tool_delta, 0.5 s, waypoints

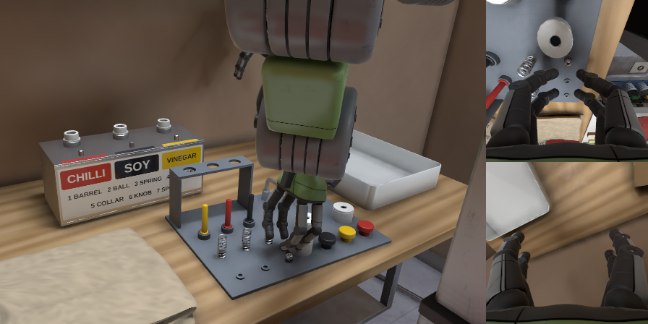R 74 244 1232, 0 100 0, -98 0 -22, 126, tips 18 -74 147, 18 74 147, -18 74 147, -18 -74 147. L 107 438 684, -21 97 -13, 53 0 -85, 26, tips 18 21 146, 18 -21 147, -18 -21 146, -18 20 146. Base. Camera 501, 3 39 92, 100 -6 0

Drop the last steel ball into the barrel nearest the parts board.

R500500500 L509501533500500500490t500494500i500506500m500504500r500496500 B500500500
